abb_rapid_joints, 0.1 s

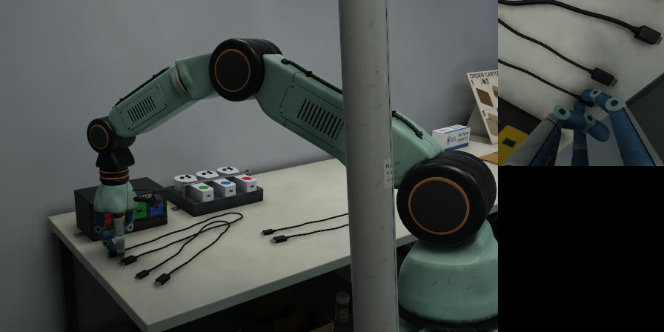R joints -24 52 62 -4 58 -76, 571 263 17, 0 0 -100, -20 98 0, 19, tips 0 28 103, 12 3 148, -12 4 148. Torso joints 258. Base. Camera -467 661 525, 78 -56 -29, -58 -82 1
MoveAbsJ [-23.8,51.8,61.9,-3.9,58.4,-75.7], vmax, fine, tool0;
g_MoveTo 19.3;
Set_thumb [0.0,28.2,102.8];
Set_index [11.8,3.4,148.1];
Set_middle [-11.9,3.8,148.4];
Set_torso [258.3];
Set_base [0.0,0.0,0.0];

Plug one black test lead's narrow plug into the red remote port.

MoveAbsJ [-23.8,51.9,61.9,-3.9,58.4,-75.6], vmax, fine, tool0;
g_MoveTo 4.1;
Set_thumb [0.0,28.3,102.6];
Set_index [-10.2,1.6,136.6];
Set_middle [8.6,1.9,137.4];
Set_base [-0.1,-0.2,0.0];
